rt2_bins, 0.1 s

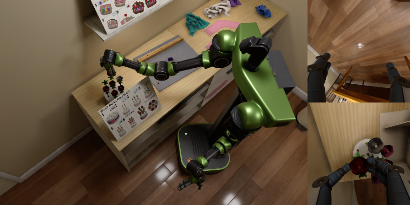R 768 -342 1071, -3 4 -100, -57 82 4, 36, tips 0 -26 145, 12 26 146, -12 26 146. L 282 427 804, 33 34 -88, -94 6 -33, 126, tips 0 75 145, 12 -74 147, -12 -74 147. Base. Camera 546 596 2367, -4 -46 -88, -100 8 1

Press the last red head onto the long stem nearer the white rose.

0 128 128 126 128 128 128 212 128 128 128 128 128 128 128 128 128 128 128 128 128 128 128 0 128 128 128 128 128 128 128 128 128 128 128 128
